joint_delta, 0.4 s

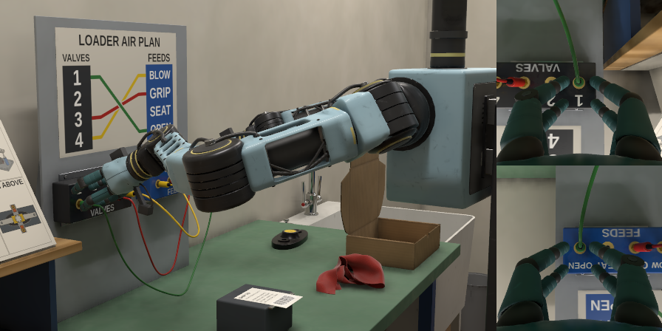R joints 89 33 -102 86 28 -47 -10, 713 -116 1170, 87 10 -48, -11 99 0, 25, tips 19 -20 131, 19 21 131, -19 25 130, -19 -24 131. L joints 60 57 -65 101 22 -55 -27, 670 295 1169, 87 9 -48, -10 99 1, 26, tips 19 22 131, 19 -21 132, -19 -24 131, -19 25 131. Torso joints 862. Base. Camera -414 1306 1444, 56 -81 -15, -82 -57 0

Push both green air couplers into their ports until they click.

R574600508704605384470519t500491500i500510500m500506501r500493500 L517603533683612380497519t500509500i500490500m500493500r500506501 B499500500
